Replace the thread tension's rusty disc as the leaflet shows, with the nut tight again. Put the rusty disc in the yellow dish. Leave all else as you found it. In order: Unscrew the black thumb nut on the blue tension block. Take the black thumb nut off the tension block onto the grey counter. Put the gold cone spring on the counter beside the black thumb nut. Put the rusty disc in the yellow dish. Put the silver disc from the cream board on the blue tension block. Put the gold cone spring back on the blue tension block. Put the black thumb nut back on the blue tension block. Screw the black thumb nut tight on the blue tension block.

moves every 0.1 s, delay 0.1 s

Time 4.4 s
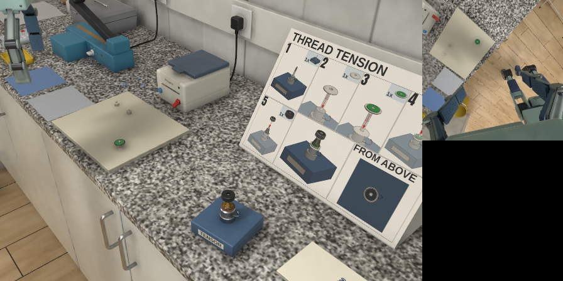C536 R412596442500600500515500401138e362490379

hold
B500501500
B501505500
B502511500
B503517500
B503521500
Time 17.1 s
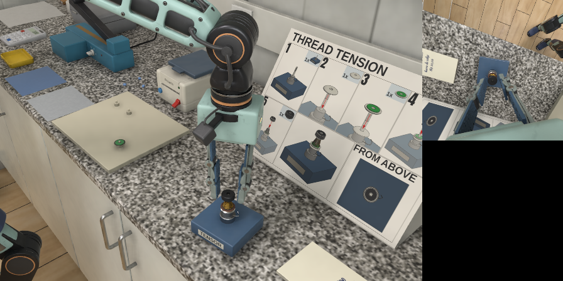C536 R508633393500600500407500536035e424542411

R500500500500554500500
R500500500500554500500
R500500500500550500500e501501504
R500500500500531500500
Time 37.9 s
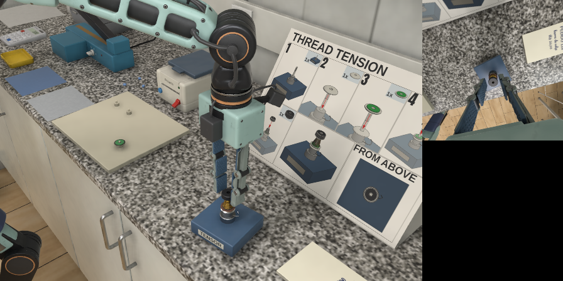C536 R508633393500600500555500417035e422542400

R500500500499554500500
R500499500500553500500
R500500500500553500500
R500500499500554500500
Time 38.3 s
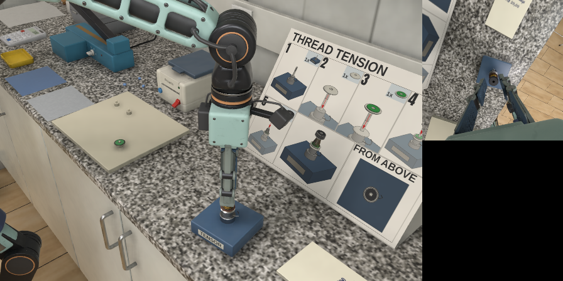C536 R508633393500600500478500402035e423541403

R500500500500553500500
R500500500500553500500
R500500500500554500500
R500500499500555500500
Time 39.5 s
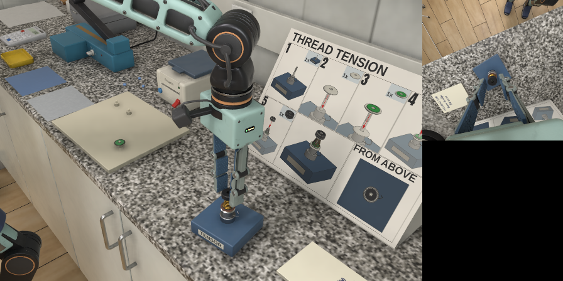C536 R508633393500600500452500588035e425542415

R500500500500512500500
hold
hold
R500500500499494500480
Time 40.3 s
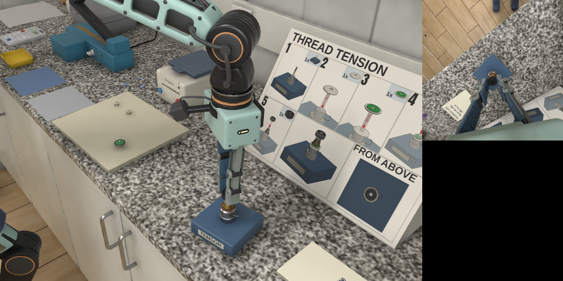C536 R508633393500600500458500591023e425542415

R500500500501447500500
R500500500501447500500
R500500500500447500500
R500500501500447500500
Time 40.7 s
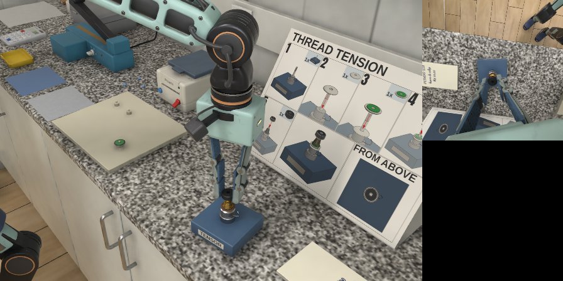C536 R508633393500600500406500534023e424541411

R500500501501446500500
R500500501501447500500
R500500501500446500500
R501500501500447500500
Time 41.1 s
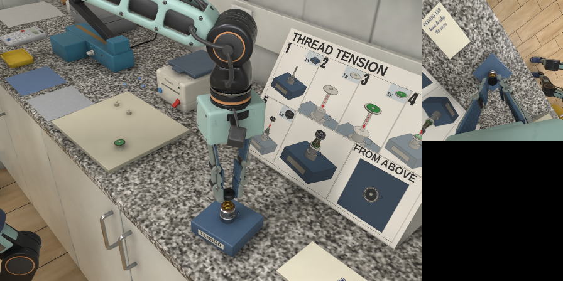C536 R507633392501600500410500457023e423541407

R501501501501448501500
R501501501501447501500
R501501501501446500500
R501501502501446500500
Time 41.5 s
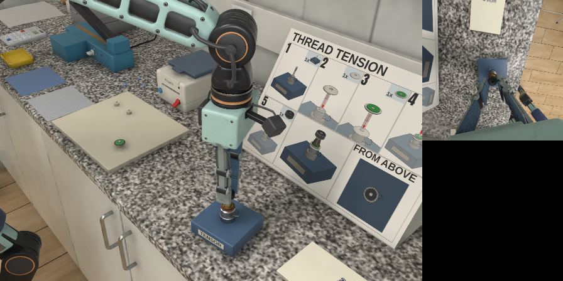C536 R507633392500600500467500405023e423542404

R501501502501447500500
R501501502501446500500
R501501502501446500500
R501501502501446500500
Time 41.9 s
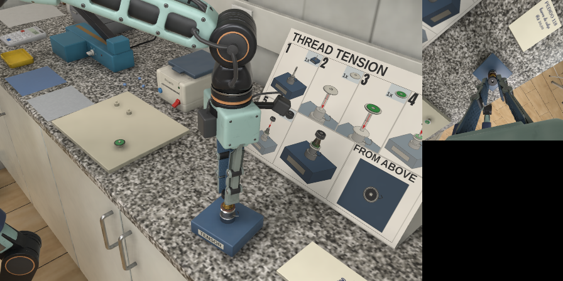C536 R507633392500600499545500411023e423542401

R501501503501448500500
R501501503501447500500
R501501503501447500500
R501501503501447500500
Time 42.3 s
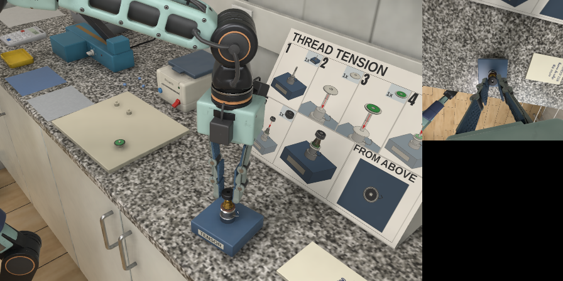C536 R507633392500600499595500470023e422543398

R501501503501447500500e498505489
R500501503501447500490
R500500503502450500500
R500499503501468500500
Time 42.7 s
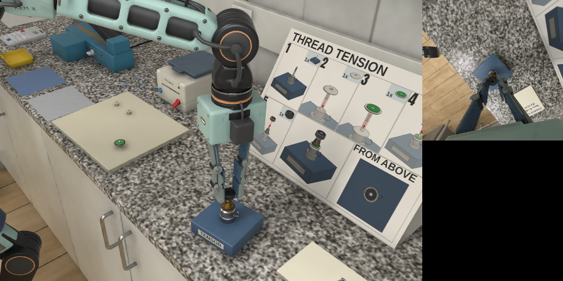C536 R507633392500600499588500547023e421544394

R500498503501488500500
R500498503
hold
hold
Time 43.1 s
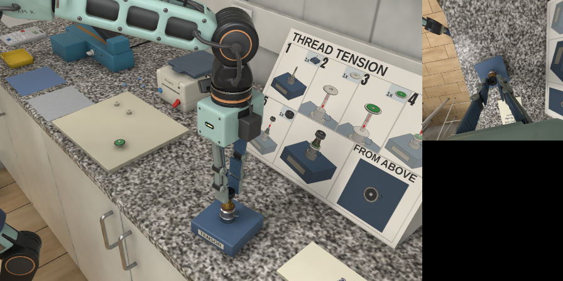C536 R507632392500600500571500570023e421545392

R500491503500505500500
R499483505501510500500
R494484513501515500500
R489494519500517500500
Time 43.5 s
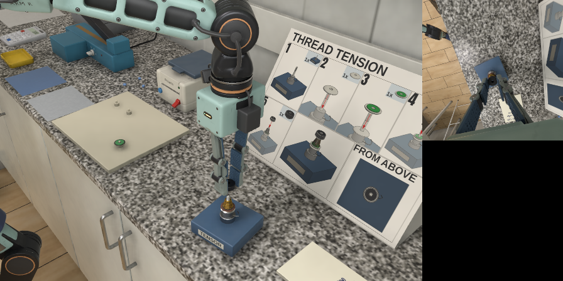C536 R507627395501600500579499561024e420541393

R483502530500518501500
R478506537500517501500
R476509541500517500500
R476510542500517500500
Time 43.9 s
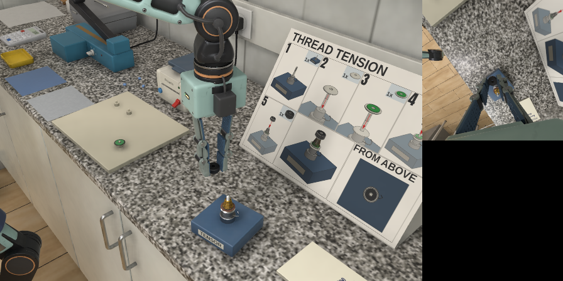C536 R499629408500600500591500541023e417533397

R476510543500517501500
R477512541500517501500
R480517536500518501500
R484523528501518500500
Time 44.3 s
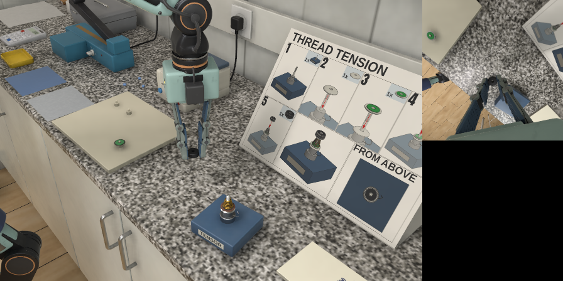C536 R490634426500600499599500517023e414525405

R489532519501517500500
R494536510500517500500
R498533504500515500500
R500525501500511500500
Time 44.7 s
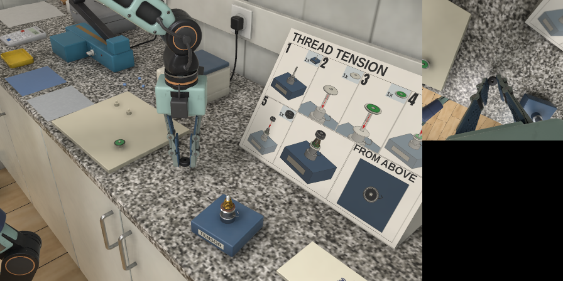C536 R486648433500600500600500491023e416527411

R500513500500506500500
R500504500
hold
hold
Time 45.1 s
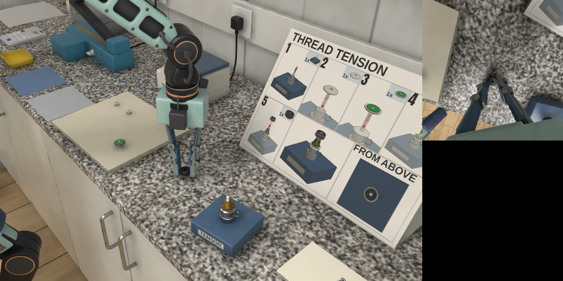C536 R486653433500600500599500483023e418530412

hold
R500501500
R500503500
R500505500
R500505500
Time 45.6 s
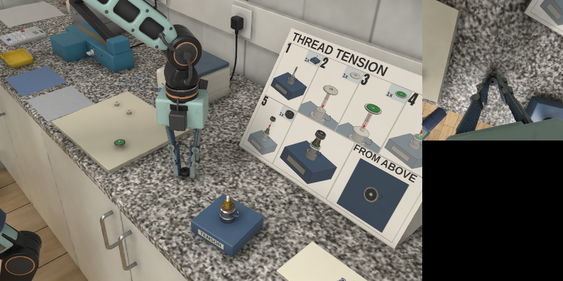C536 R486654433500600500599500483023e419531412

R500505500
R500500500
hold
hold
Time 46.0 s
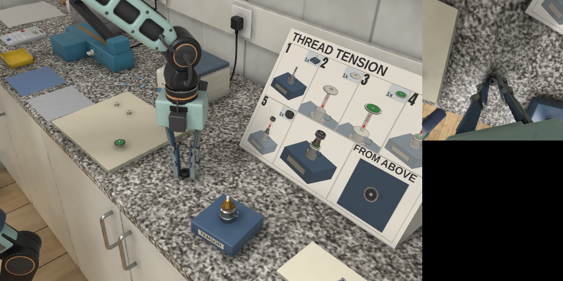C536 R486654433500600500599500483023e419531412

hold
hold
hold
R500500500500500500514
R500500500500500500512
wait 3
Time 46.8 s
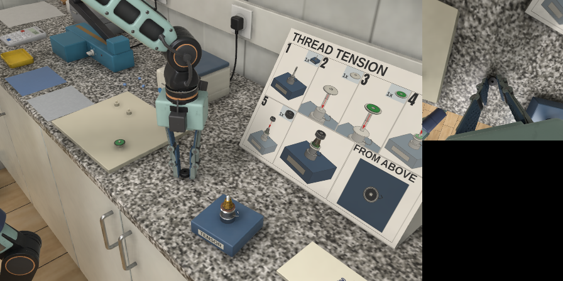C536 R486654433500600500599500483027e419531412

hold
R500495500
R500484500
R501472499
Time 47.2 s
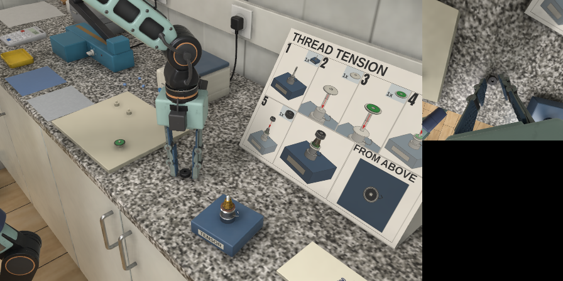C536 R486653433500600500599500483035e419531412

R502463496
R506461490
R512467480
R517475469
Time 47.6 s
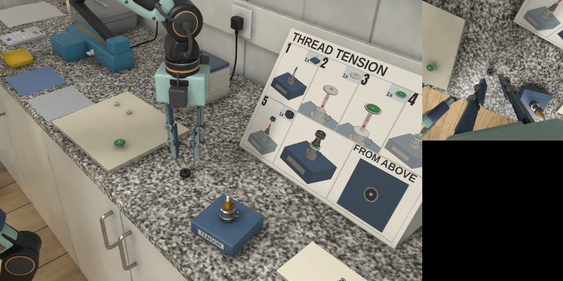C536 R487637430500600500599500483035e414524411

R522484461
R524489457
R525490455
R525490454
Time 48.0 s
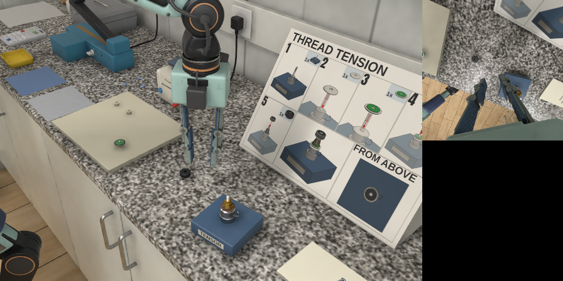C536 R497630412500600500599500483035e415527405

R524492457
R521496463
R515504473
R508508486
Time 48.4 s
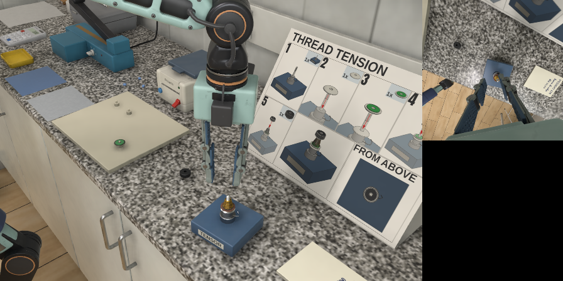C536 R506627395499600500599501483035e420538399

R504505495
hold
hold
R500511500
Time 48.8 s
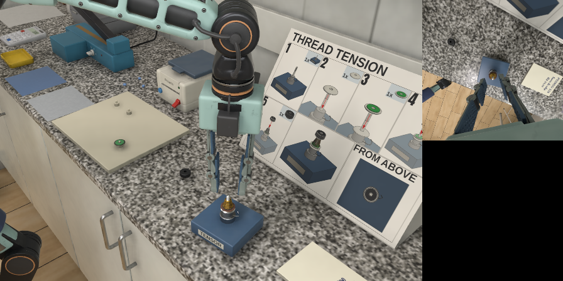C536 R507629392500600500599500483035e422542398

R500522499
R500524499
R500518499
R500509499500500499500
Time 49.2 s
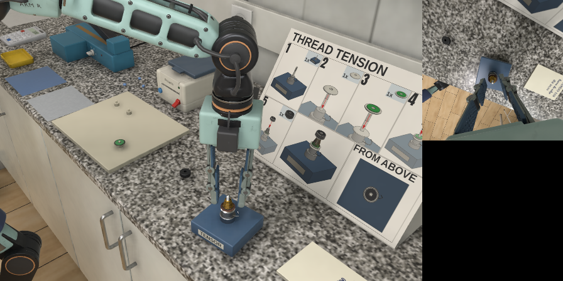C536 R508637392500600500599500483035e423545397

hold
hold
hold
R500500500500500500478
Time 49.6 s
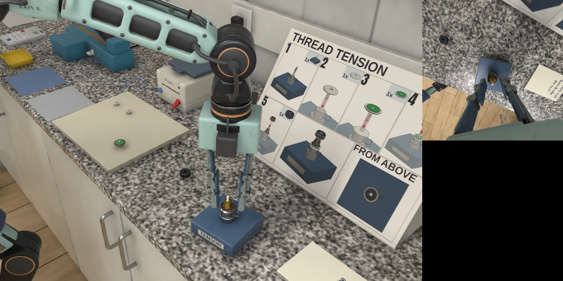C536 R508638392500600500599500483035e423545397

hold
hold
hold
hold
